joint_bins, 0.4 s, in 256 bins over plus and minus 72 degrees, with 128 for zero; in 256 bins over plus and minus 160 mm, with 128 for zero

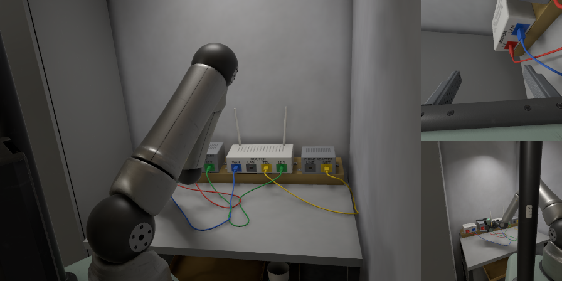R joints -13 50 34 121 135 52 -109, 387 498 140, 15 97 -17, 16 -20 -97, 96. Torso joints 514. Base. Camera -162 -590 621, 54 77 -34, 80 -60 -10

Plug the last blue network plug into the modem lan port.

132 111 132 147 134 132 129 255 128 128 128 128
